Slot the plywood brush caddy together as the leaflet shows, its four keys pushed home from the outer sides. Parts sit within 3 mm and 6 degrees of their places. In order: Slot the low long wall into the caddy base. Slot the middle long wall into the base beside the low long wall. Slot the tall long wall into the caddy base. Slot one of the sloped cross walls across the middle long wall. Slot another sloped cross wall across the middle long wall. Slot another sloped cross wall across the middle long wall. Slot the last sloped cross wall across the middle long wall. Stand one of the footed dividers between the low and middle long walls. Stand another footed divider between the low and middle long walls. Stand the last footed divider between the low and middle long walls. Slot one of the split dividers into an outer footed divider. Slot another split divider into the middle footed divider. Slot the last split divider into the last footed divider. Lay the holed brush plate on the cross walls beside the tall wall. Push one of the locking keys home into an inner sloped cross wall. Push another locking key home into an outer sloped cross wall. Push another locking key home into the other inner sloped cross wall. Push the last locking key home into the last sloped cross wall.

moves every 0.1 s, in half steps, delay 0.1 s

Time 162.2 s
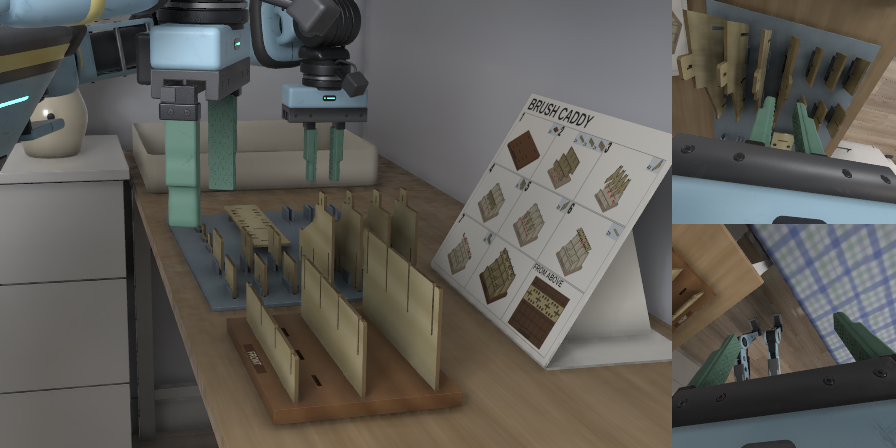C514 R481546432500600501489501401110e429514380 L502575601500600500404500473022e441532647

hold
L500502500
L497520499499498498500
L496540500
L496550502499498498500
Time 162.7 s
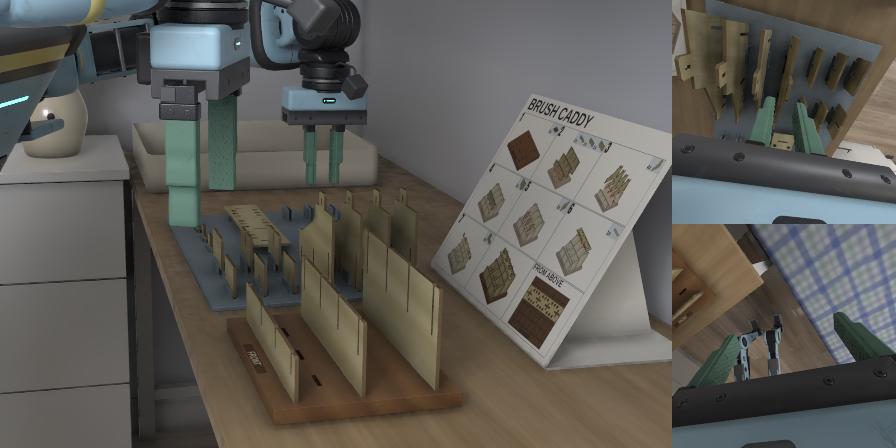C514 R481546432500600501489501401110e429514380 L501578601500600500404500473022e440533648

L498550501
L500548500
L499542498
L500526500
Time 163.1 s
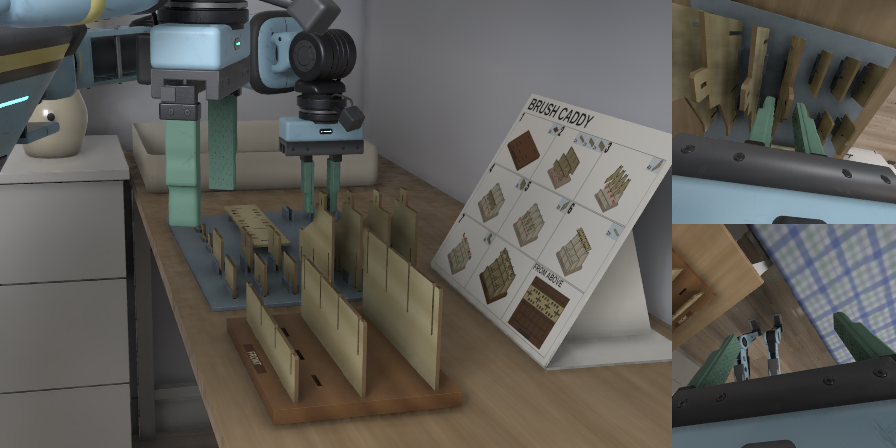C514 R481546432500600501489501401110e429514380 L501589601501600499404500472022e440536648

L500510500
hold
L500500500500500500478
hold
